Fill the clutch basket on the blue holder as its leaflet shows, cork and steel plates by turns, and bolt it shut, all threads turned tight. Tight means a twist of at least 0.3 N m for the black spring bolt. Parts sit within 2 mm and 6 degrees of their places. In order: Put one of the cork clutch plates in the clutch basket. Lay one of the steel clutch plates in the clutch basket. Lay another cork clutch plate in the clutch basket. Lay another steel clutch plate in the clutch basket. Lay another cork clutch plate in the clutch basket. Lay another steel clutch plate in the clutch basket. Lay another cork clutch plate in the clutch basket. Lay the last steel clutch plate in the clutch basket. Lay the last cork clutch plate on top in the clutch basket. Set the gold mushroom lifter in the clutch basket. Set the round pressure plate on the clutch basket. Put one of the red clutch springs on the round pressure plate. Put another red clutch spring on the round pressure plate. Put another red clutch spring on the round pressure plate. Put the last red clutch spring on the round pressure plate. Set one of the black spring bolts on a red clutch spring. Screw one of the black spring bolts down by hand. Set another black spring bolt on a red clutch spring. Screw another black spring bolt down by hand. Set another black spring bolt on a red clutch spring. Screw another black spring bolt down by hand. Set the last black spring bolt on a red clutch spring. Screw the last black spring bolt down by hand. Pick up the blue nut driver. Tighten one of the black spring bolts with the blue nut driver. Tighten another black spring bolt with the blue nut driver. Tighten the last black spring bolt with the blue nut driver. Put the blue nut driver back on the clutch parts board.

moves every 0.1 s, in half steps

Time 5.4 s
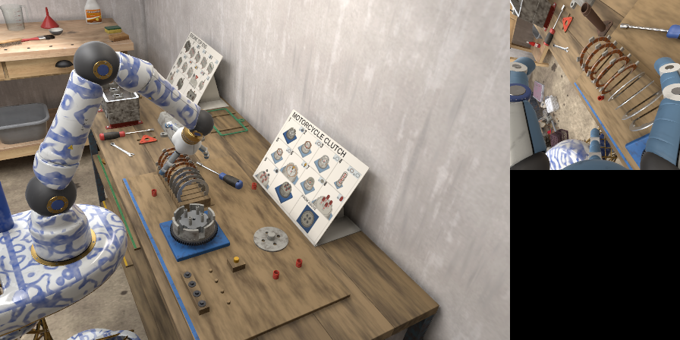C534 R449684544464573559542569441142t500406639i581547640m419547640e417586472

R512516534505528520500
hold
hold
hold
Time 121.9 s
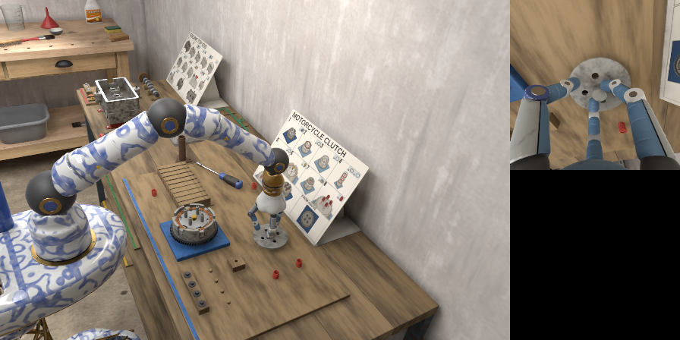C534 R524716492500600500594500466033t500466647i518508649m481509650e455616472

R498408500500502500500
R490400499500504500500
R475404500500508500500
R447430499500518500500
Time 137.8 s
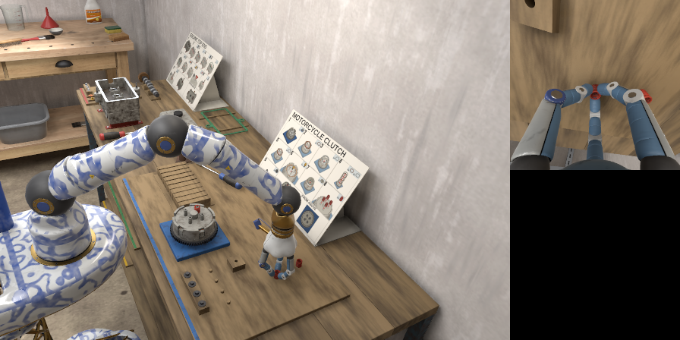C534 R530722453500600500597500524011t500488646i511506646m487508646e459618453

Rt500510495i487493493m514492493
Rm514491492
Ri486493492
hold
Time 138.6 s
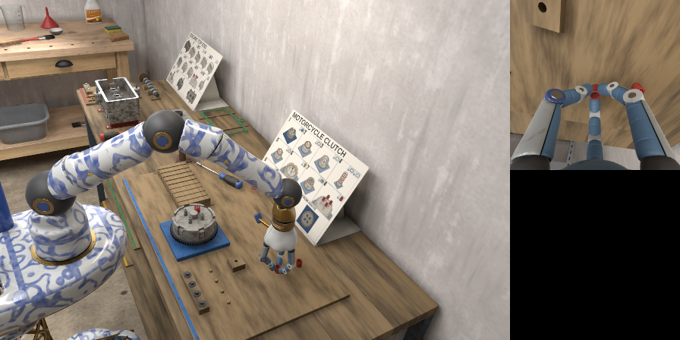C534 R530716453500600500597500524011t500488646i511506646m486507646e458615453

R496402501
R483400510500496500500t500512494i485493492m515491491
R464412520500492500500t500513493i483492490m517490489
R439442536500484502500t500515492i482490489m519489488
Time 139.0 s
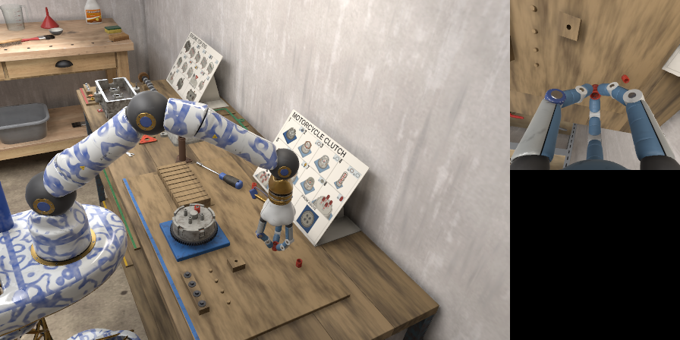C534 R525695456501600500596499528011t500488646i511507646m486507646e449605453

R420472547500480502500i481490488m520488487
R412492554500478502500
R410498553500476502500
R409502555501476502500
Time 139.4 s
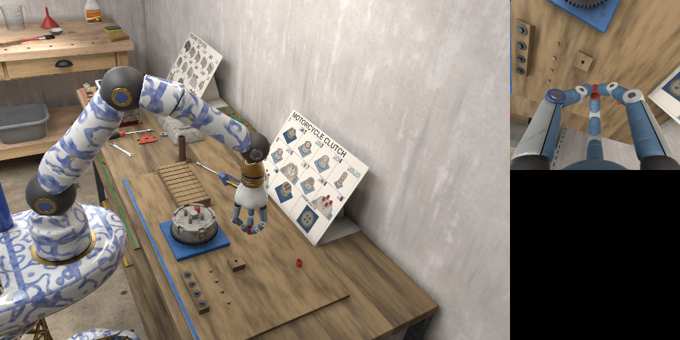C534 R506693467501600500590499543011t500488646i511506646m486507646e436593456

R407500555501476502500
R407500555500476502500
R409500555500476502500
R409500555500478502500
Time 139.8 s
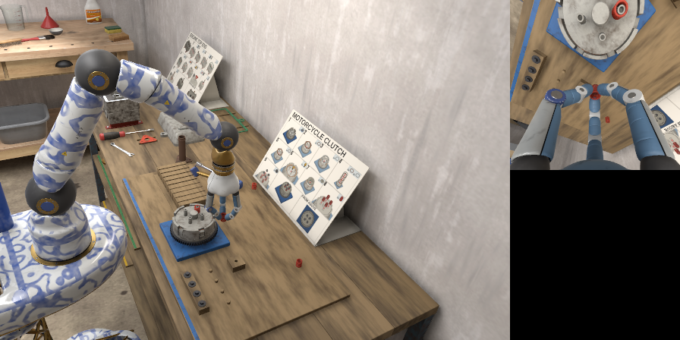C534 R487693479501600500581500558011t500488646i511506646m486507646e423585458

R412502552500478502500
R429508544502480500500
R449514530501484502500t500513494i484492491m517490490
R473510516t500514492i482491489m519489488
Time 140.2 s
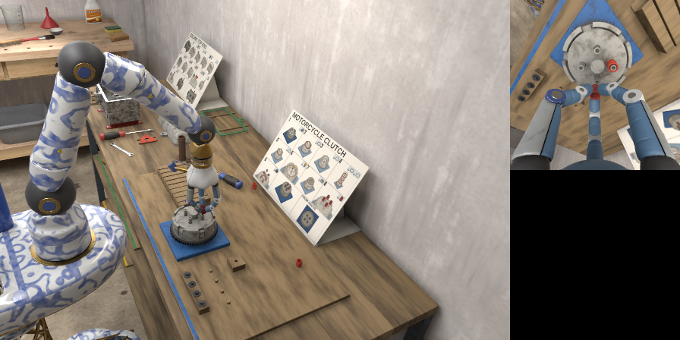C534 R474694486501600500573500568011t500488646i511506646m486507646e415582460

Rt500510495i487494493m515491492
hold
hold
hold
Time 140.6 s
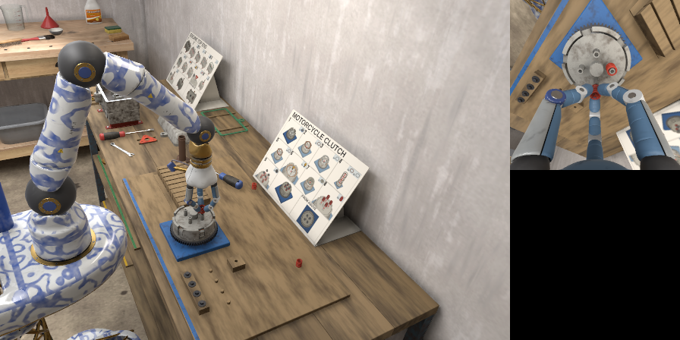C534 R473695487500600500573500568011t500488646i511507646m486508646e415582460

R500510500
R500518502
R500520502
R500516500
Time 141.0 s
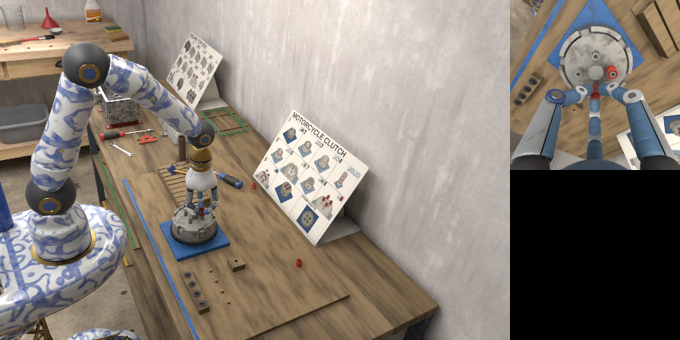C534 R473698487500600500573500568011t500488646i511507646m486508646e416583460

R500510500
R500504500500498498500
hold
R500498500500500500500
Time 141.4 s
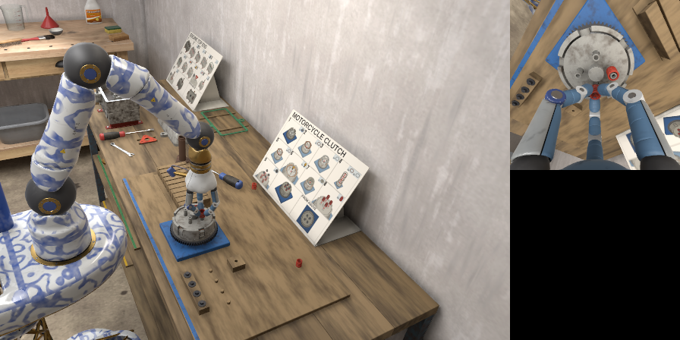C534 R473699487501600500572500569011t500488646i511507646m486508646e417583461

R500498500
hold
R500502500
R500512500
R500520500
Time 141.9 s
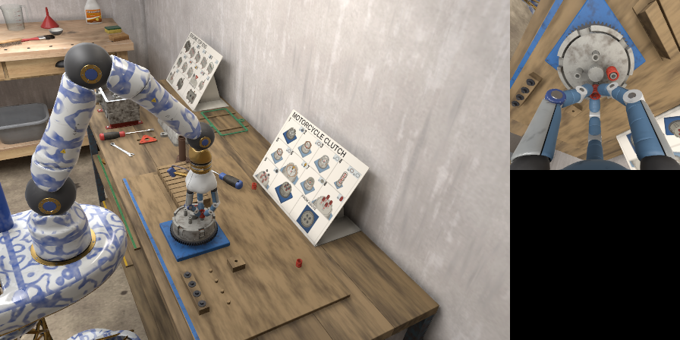C534 R473700487500600500573500569011t500488646i511507646m486508646e418583461

R500514500
hold
R500500500
hold
Rt499508496i491495495m512493493
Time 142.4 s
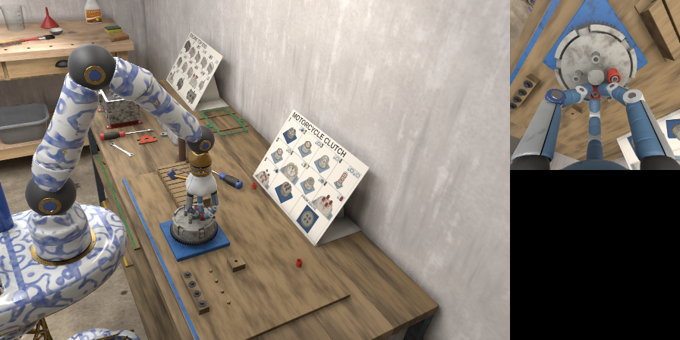C534 R473702487500600500573500569011t500488646i511507646m486508646e419584461

R500500500t500503499i497498499m504498498
R500502500t500499500i501500500m499500500
Rt500499500i501501500m499501500
R500502500t500498500i501501500m498501500
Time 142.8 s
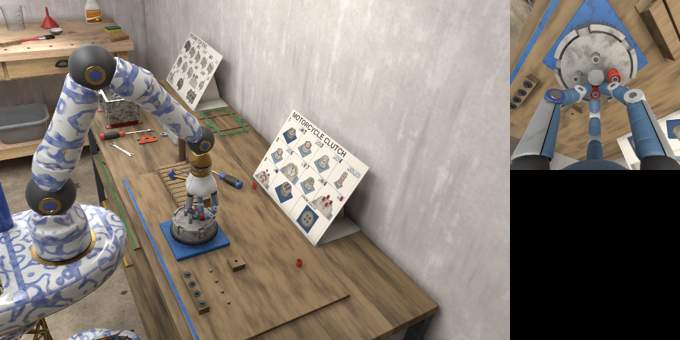C534 R473702487500600500573500569015t500486647i512507647m485508647e419584461

Rt500498500i502501500m498501500
R500496500t500493500i506503500m495503500
R501474502t500488500i513507500m491505500
R506454510t500484500i518510500m487508500
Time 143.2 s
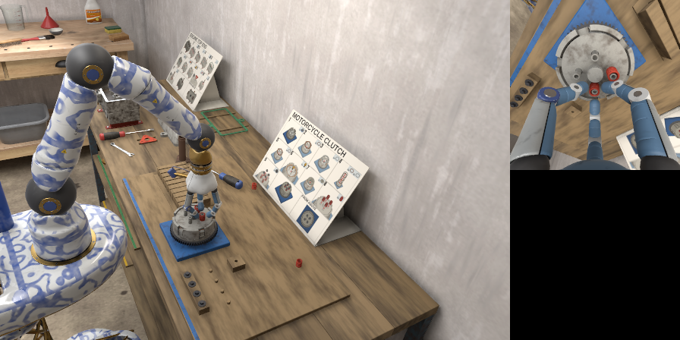C534 R473699488500600500573500569031t500477647i520512647m479512647e418583461

R522460541500500498500t500487500i512507500m491506500
R541478573
R551494592502500499500
R552498594
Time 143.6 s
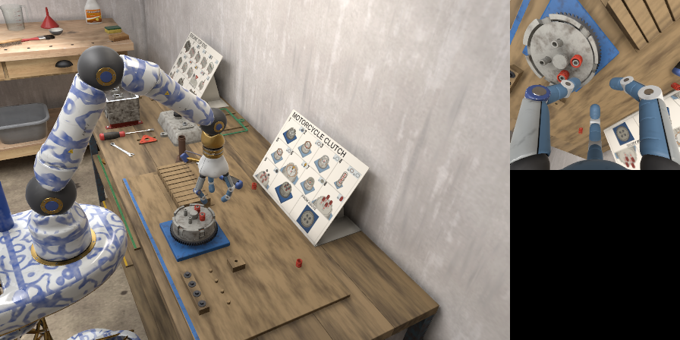C534 R480695501501600500573499569050t500467647i529517647m471517647e422586465

R553500592503500497500
R553500592
R553500592503500497500
R553500592503500497500
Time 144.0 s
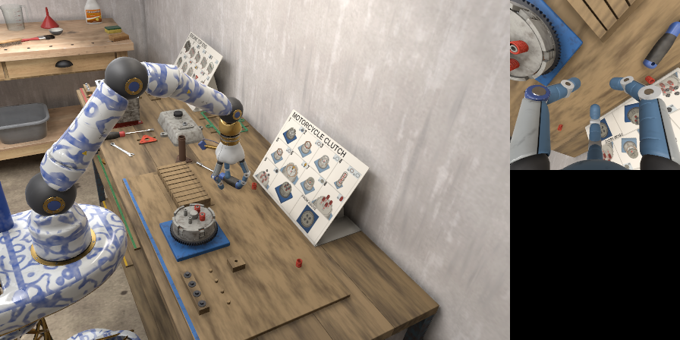C534 R493695522502600502573497569051t500467647i529517647m471517647e432595476

R553500592503500495500
R553500592
R553500592505500497500
R555504593505500497500
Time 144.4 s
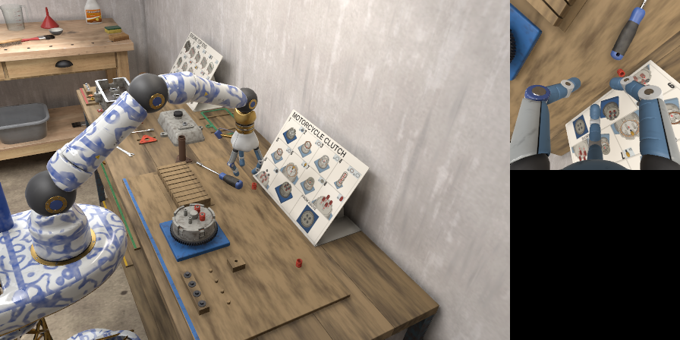C534 R504695542503600503573495569051t500467647i529517647m471517647e441608487

R553514590503500495500
R547530582503500495500
R533560556i500499500
R519586530503500497500
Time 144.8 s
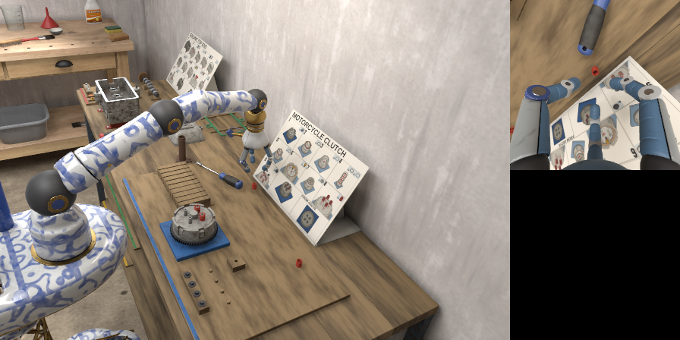C534 R513704556505600504572493569051t500467647i529517647m471517647e448631499

R510586511
R503568503
R500538500
hold
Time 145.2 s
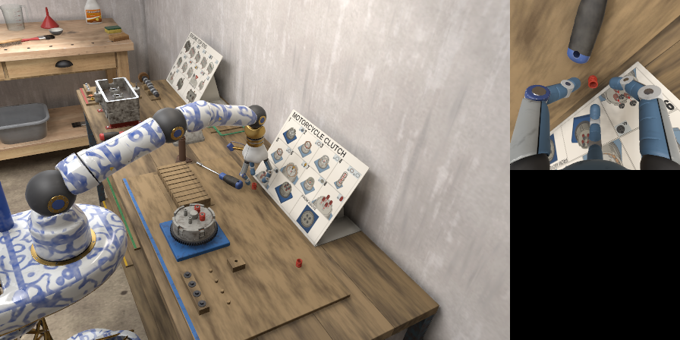C534 R513716557506600505572492568050t500467647i529516647m471517647e450637500

R500500498
hold
hold
hold
R498512501t500506500i495498500m505497500
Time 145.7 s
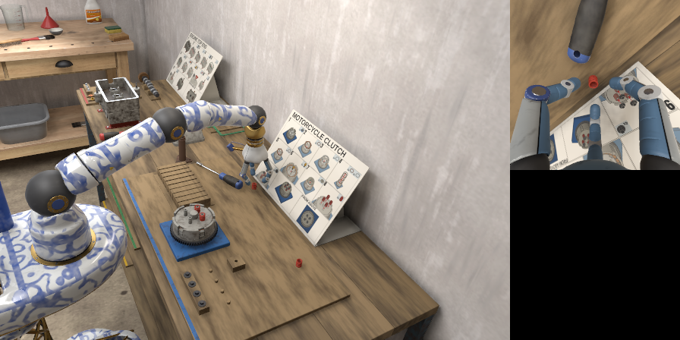C534 R513716557506600505572492568050t500467647i529516647m471517647e450637500

R496526501t500511500i490495500m510494500
R496530501t500512500i490494500m511494500
R498524500t500512500i489494500m511493500
R500512500t500512500i489494500m511493500
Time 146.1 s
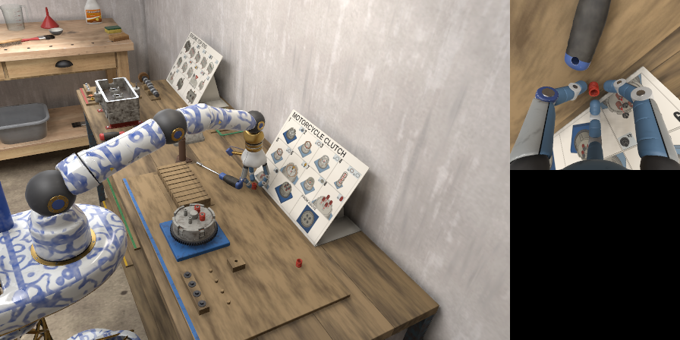C534 R513720557506600505572492568030t500478647i521512647m480512647e450638501

Rt500502499i497498499m504498499
Rt500508497i490494495m510494495
Rt500503499i497498498m504498498
Rt500509497i490494495m511494495
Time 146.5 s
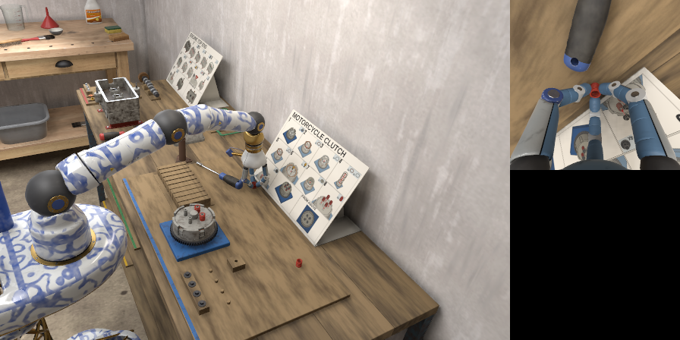C534 R513721557506600505572492568013t500485646i514507645m488507646e450639501

Rt500514494i483491491m517490491
Rt500516492i479488488m520488488
Rm519489488
R500496500t500515492m519490488
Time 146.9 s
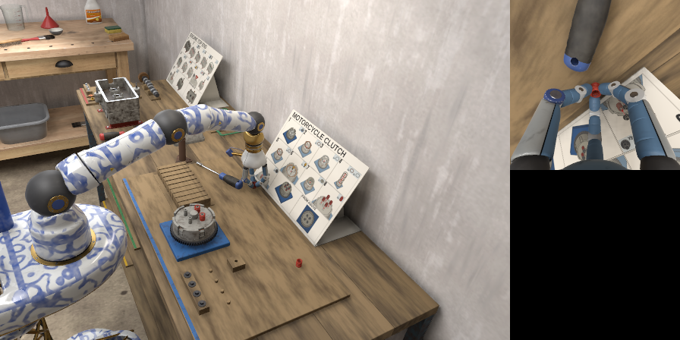C534 R513721557506600505572492568011t500487646i513507646m489506646e450639501

R500474500
R500446500
R499418498
R497404495
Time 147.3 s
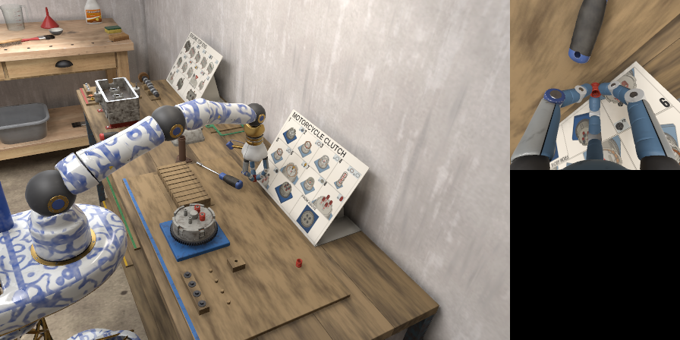C534 R513711557507600506572491568011t500487646i513507646m489506646e449634500

R490402483500496500500
R480412466500494500500
R464440441500488500500
R452470422498484501500
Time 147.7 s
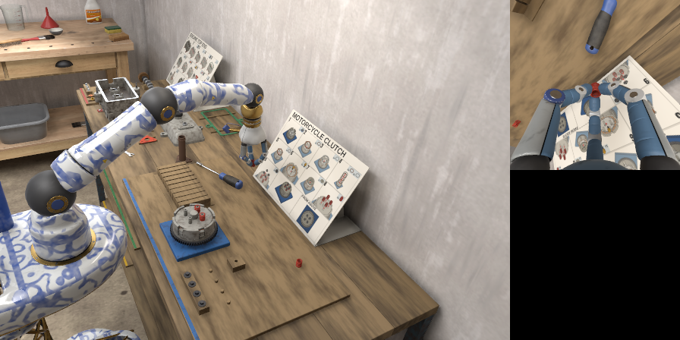C534 R508694551507600506569491572011t500487646i513507646m489506646e444617493

R444490411498482501500m519492488
R443498409498482501500e465422429
R443500409498482501500e464434431
R445500409497482503500e462442439
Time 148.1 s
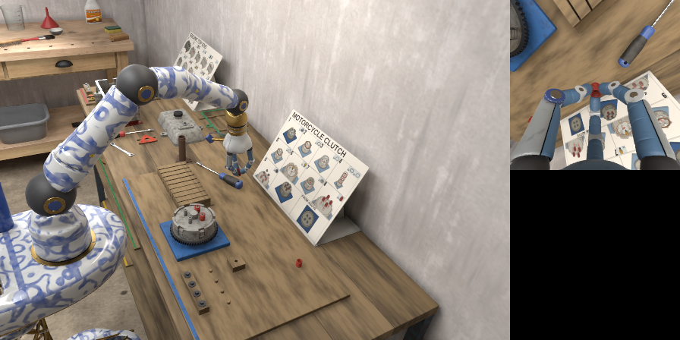C534 R496693532506600506559491580011t500487646i513507646m489506646e436599478

R445500409497482503500
R445502409497482503500
R445502409499482504500
R444500411500482502500
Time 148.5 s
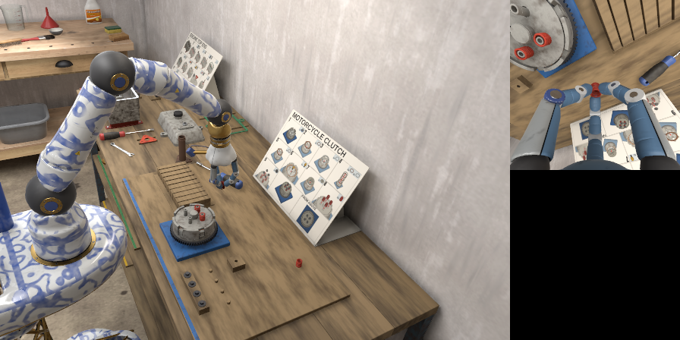C534 R484693513505600506548492587011t500487646i513507646m490506646e426588467

R445500409498484501500
R445500409497484503500
R446500412497482503500
R448500414498482501500
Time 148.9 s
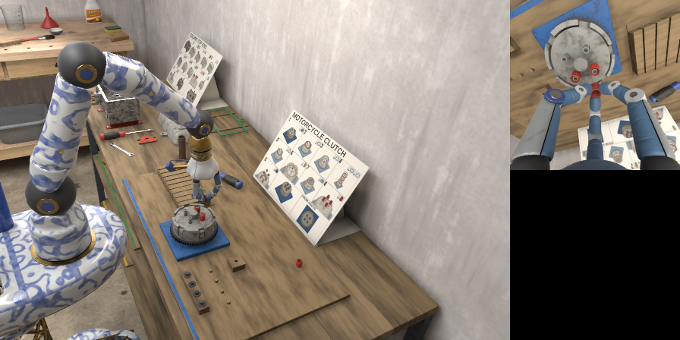C534 R472693494503600506537493593011t500487646i513507646m490506646e413581458

R456508429498484501500
R468514448497488503500
R486510474
R496504493
